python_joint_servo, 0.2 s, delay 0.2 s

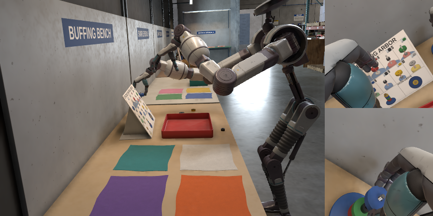R joints 79 11 -27 59 18 -72 17, 1006 -154 165, 3 -2 -100, 100 0 3, 46, tips 21 23 153, 30 90 155, 6 90 154. L joints 85 32 -39 106 42 -104 42, 776 151 376, 0 0 -100, -100 0 0, 119, tips 22 14 152, 30 -130 154, 6 -130 154. Torso joints 488. Base. Camera 614 2005 586, 10 -96 -24, -99 -9 -5
right.servo_j([1.382, 0.192, -0.479, 1.036, 0.317, -1.265, 0.303])
right.gripper.move(0.046)
right.move_thumb(0.021, 0.023, 0.153)
right.move_index(0.030, 0.090, 0.155)
right.move_middle(0.006, 0.090, 0.154)
left.servo_j([1.476, 0.558, -0.673, 1.844, 0.725, -1.821, 0.736])
left.gripper.move(0.119)
left.move_thumb(0.022, 0.014, 0.152)
left.move_index(0.030, -0.130, 0.154)
left.move_middle(0.006, -0.130, 0.154)
torso.move(0.488)
base.move(0.000, 0.000, 0.000)

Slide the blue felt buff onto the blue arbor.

right.servo_j([1.373, 0.190, -0.480, 1.030, 0.314, -1.251, 0.305])
right.gripper.move(0.031)
right.move_thumb(0.022, 0.037, 0.150)
right.move_index(0.030, 0.081, 0.153)
right.move_middle(0.006, 0.086, 0.153)
